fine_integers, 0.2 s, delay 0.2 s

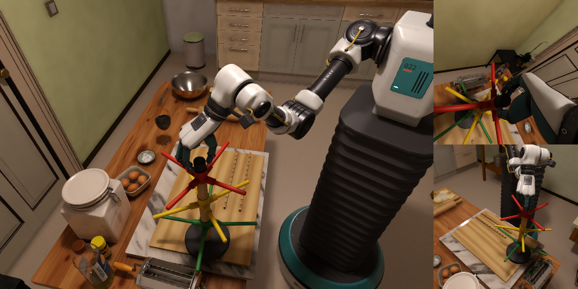R 617 -346 1177, -1 0 -100, 88 -47 -1, 34, tips 16 22 124, 24 71 126, 6 71 125, -10 42 57, -22 41 52. Base. Camera 973 15 1712, -56 -47 -69, -62 78 -3
61713,-34558,117671,-26891,-16137,75,3429,1589,2177,12448,2438,7125,12595,648,7089,12500,-976,4216,5694,-2189,4115,5177,0,0,0

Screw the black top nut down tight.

61838,-34518,117811,-16587,-26679,176,3368,1485,2254,12448,2338,7125,12495,646,7097,12497,-977,4145,6272,-2089,3915,5677,10,3,1
